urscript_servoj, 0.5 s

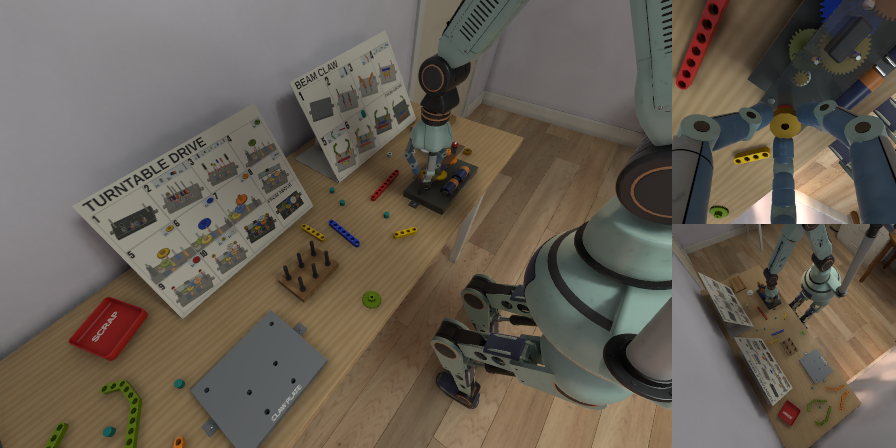R joints 5 15 127 3 27 164, 351 -32 818, 0 0 -100, -99 -16 0, 22, tips 0 -19 147, 17 10 148, -17 9 147. Torso joints 193. Base. Camera 95 562 1355, 46 -46 -76, -76 -65 -6
servoj([0.0881, 0.2648, 2.2138, 0.0442, 0.4777, 2.8567])
rq_move(215)
set_thumb([0.000, -0.019, 0.147])
set_index([0.017, 0.010, 0.148])
set_middle([-0.017, 0.009, 0.147])
set_torso([0.193])
set_base([0.000, 0.000, 0.0000])

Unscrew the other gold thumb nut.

servoj([0.0831, 0.2647, 2.2157, 0.0271, 0.4728, 2.2503])
rq_move(245)
set_thumb([0.000, -0.013, 0.143])
set_index([0.006, 0.003, 0.141])
set_middle([-0.007, 0.004, 0.141])
